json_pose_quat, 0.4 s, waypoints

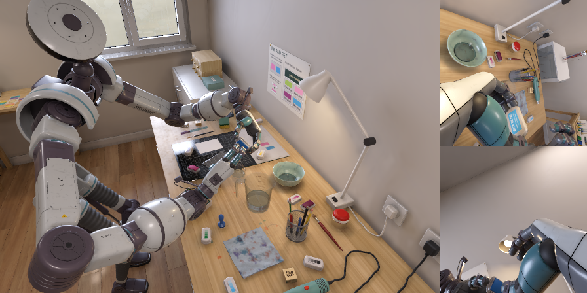R 653 -228 303, 55 83 1, 57 -39 72, 51, tips 21 22 153, 34 93 154, 10 94 154. L 715 -134 282, -52 -85 -14, -67 29 69, 59, tips 23 -17 153, 34 -97 154, 9 -97 155. Base. Camera 527 -1075 935, 8 82 -57, 99 -13 -5
{"right": {"position": [0.653, -0.228, 0.303], "rotation": [0.064, -0.440, -0.549, -0.708], "gripper": 0.051, "thumb": [0.021, 0.022, 0.153], "index": [0.034, 0.093, 0.154], "middle": [0.010, 0.094, 0.154]}, "left": {"position": [0.715, -0.134, 0.282], "rotation": [0.651, 0.588, -0.473, 0.085], "gripper": 0.059, "thumb": [0.023, -0.017, 0.153], "index": [0.034, -0.097, 0.154], "middle": [0.009, -0.097, 0.155]}, "base": [0.000, 0.000, 0.000]}

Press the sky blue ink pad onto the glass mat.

{"right": {"position": [0.653, -0.229, 0.303], "rotation": [0.063, -0.440, -0.549, -0.708], "thumb": [0.022, 0.022, 0.153], "middle": [0.010, 0.093, 0.154]}, "left": {"position": [0.677, -0.189, 0.303], "rotation": [0.715, 0.542, -0.432, 0.089], "gripper": 0.045, "thumb": [0.025, -0.042, 0.149], "index": [0.032, -0.085, 0.153], "middle": [0.009, -0.085, 0.152]}}
